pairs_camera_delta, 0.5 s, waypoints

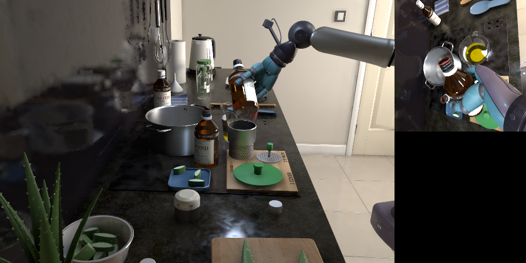R 123 -130 1139, -82 55 -14, 7 35 93, 58, tips 16 9 124, 21 81 125, 4 83 126, -12 85 122, -28 81 109. Base. Camera 520, 0 -93 -37

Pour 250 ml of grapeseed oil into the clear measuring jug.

position x=-85 y=+14 z=-107 rotation rx=+14.7 ry=-3.9 rz=+2.2 grip=-15 thumb thumb_x=+2 thumb_y=+42 thumb_z=-10 index index_x=-1 index_y=-25 index_z=-4 middle middle_x=+0 middle_y=-15 middle_z=-3 ring ring_x=+0 ring_y=-5 ring_z=+0 little little_x=+0 little_y=-2 little_z=+0
